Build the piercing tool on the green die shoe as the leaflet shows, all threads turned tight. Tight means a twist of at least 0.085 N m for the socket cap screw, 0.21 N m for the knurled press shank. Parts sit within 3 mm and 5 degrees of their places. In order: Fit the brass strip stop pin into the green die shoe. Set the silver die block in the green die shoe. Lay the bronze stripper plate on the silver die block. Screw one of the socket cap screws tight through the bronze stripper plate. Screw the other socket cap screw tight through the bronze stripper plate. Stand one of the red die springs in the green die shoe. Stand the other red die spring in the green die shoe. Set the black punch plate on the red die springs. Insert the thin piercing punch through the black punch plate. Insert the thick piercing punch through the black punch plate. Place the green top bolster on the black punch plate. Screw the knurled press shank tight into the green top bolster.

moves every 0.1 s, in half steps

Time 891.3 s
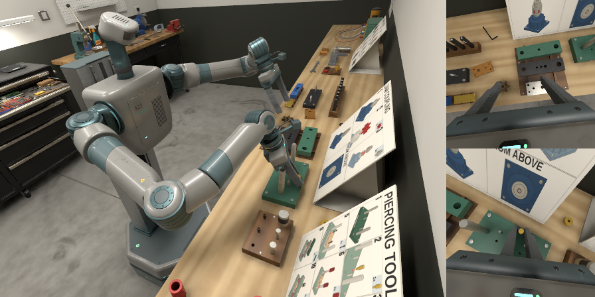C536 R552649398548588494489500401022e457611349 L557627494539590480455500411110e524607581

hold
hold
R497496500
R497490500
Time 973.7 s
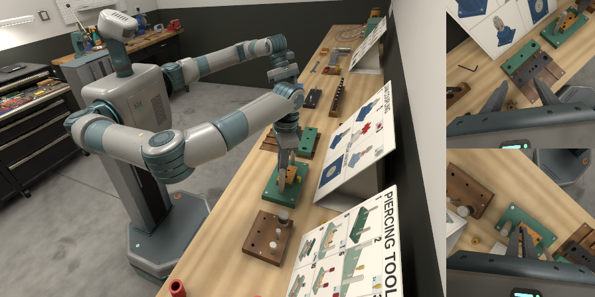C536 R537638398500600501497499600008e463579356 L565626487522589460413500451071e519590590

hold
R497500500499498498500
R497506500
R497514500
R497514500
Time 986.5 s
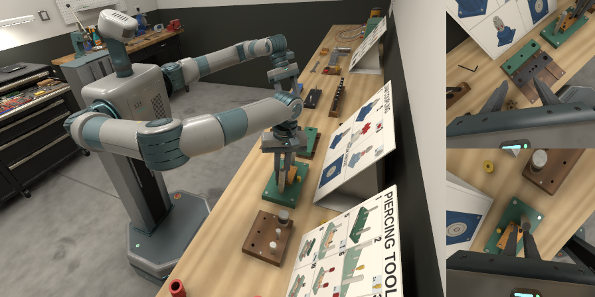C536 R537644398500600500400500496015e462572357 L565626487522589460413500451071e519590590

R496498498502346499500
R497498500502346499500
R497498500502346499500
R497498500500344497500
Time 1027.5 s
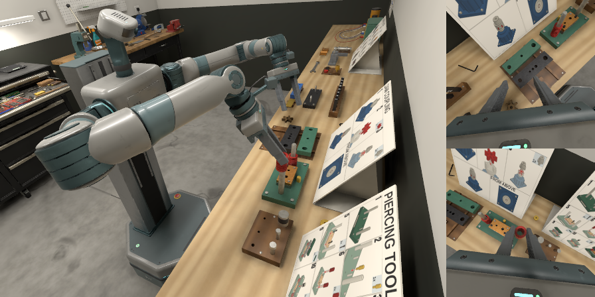C536 R535609385553585496493500400031e432558335 L565626487522589460413500451071e519590590

R509538536502492499500
R501526514
R498510504
hold
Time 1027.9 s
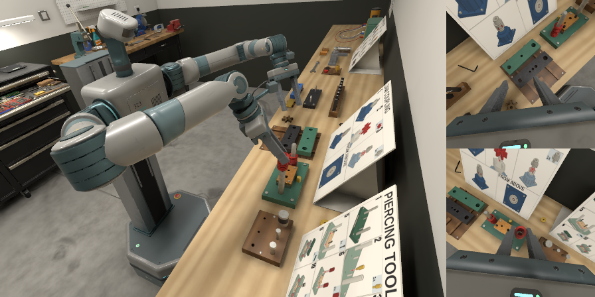C536 R537614389553585499497500400031e435561336 L565626487522589460413500451071e519590590

hold
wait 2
R496498498
R495498496
hold
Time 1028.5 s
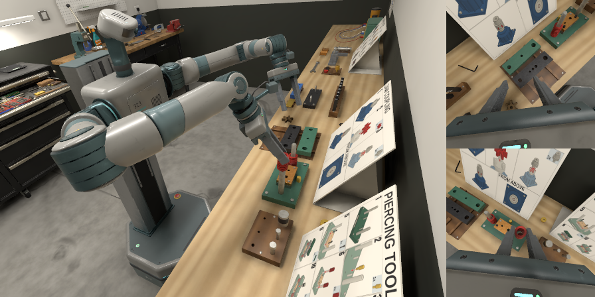C536 R537615389553585499497500400031e435561336 L565626487522589460413500451071e519590590

hold
hold
hold
R500502497
R499504496499498498500
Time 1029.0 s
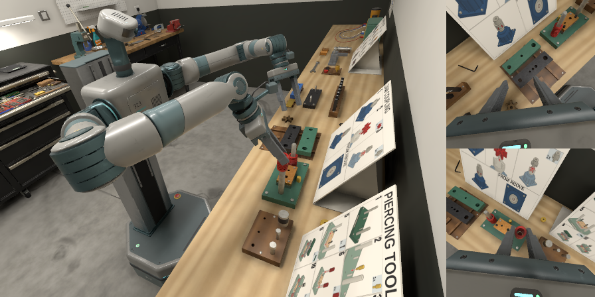C536 R537615389553585499497500400031e435561335 L565626487522589460413500451071e519590590

R499510496
R498516497
R499528498
R497542500e506520498
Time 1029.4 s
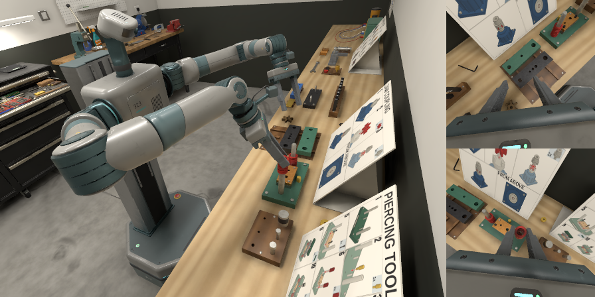C536 R537618389554584498498500400031e435563335 L565626487522589460413500451071e519590590

R497558500e508528497
R497570500e508536494
R497576500e510542493
R497578500e510544493
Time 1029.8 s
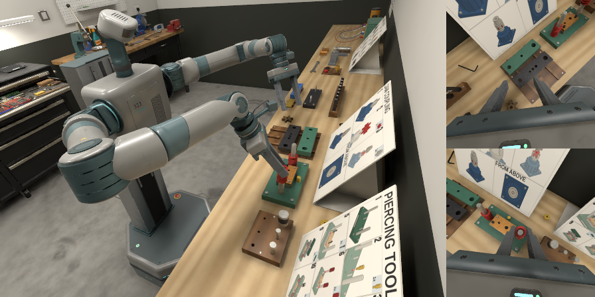C536 R537628389554584498498500400031e436567334 L565626487522589460413500451071e519590590

R497576500e511544494
R497572500e509542496
R497558500
R496542498
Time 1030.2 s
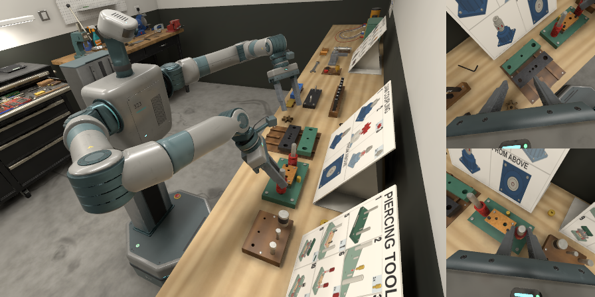C536 R537639389554584499498500400030e437573333 L565626487522589460413500451071e519590590

R497522500
R497510500
hold
hold
R497502500500500500511
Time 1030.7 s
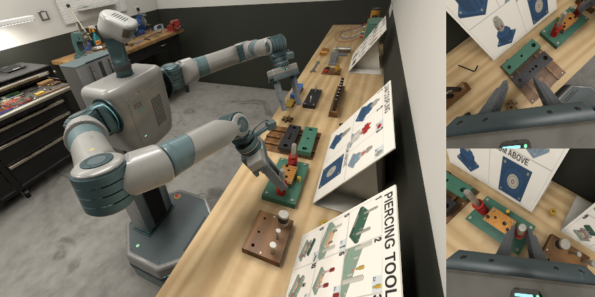C536 R537641389554584498498500400030e437575333 L565626487522589460413500451071e519590590

hold
hold
hold
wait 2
R497464500 L494502492506510501500
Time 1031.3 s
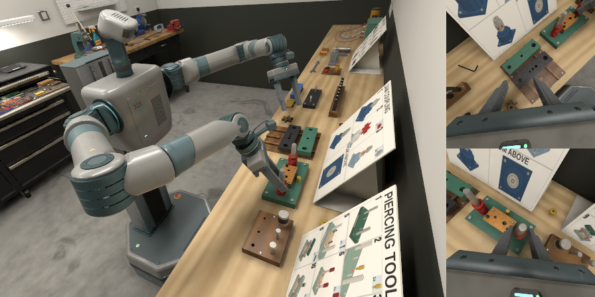C536 R537641389554584498498500400041e438575333 L565626487522589460413500451071e519590590

R497432500 L494506485510520500500
R498398497 L490512477517530500500
R494386492500502500497e485438506 L488514471520538500500
R479392463501510502500 L489518468522542499500
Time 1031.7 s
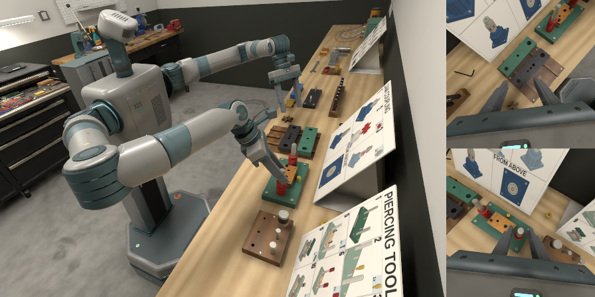C536 R537630388554584498498499400038e436569333 L564628484517591463407502463071e522590585

R463408428501520502496 L487518467523544500500
R448432391501532502500 L487518467523546500500
R437454367501538502500 L487516467524546499500
R430474355502542503500e417496460 L487518467524546499500
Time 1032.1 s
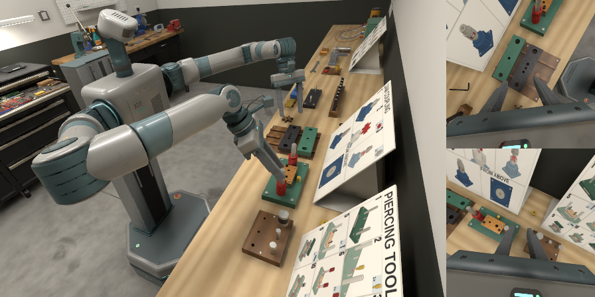C536 R531618375553585492485500401034e427563330 L562631479509595471401505486071e527589576

R428488349501542504500e415502461 L489518468524544499500
R427504347501542504500e417508463 L490518470523544500500
R427518350501542504497e421518465 L490516470523544500500
R428530351500542503500e425526467 L493516470523546500500
